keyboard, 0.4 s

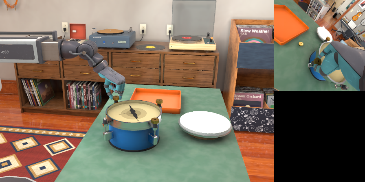R -87 451 1142, -2 100 0, 100 2 -9, 5, tips 16 28 121, 16 64 122, 7 32 75, -8 29 68, -16 30 59. Base. Camera 592, 0 35 94, 100 0 0

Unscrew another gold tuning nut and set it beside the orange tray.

> r1 w1 i1 q47 l1 x5 middle 0 0 -2 ring 0 0 -3 little 0 1 -2
